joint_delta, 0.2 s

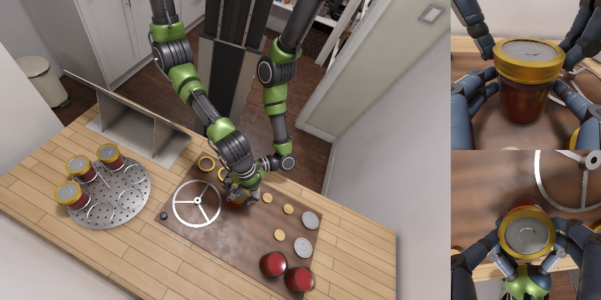R joints -50 12 74 20 -51 149, 392 195 108, -1 0 -100, -28 -96 0, 63, tips 0 -40 144, 12 40 146, -12 41 146. L joints 44 -13 59 73 -94 -38, 382 197 63, 92 -34 -21, -34 -94 0, 67, tips 0 42 145, 12 -42 147, -12 -42 147. Torso joints 807. Base. Camera 703 122 800, -56 -2 -83, -26 95 15

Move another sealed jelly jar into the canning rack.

R499495526490486518485t500529493i500476496m500475495 L530486520483481500506t500503500i500496500m500496500 B500500500
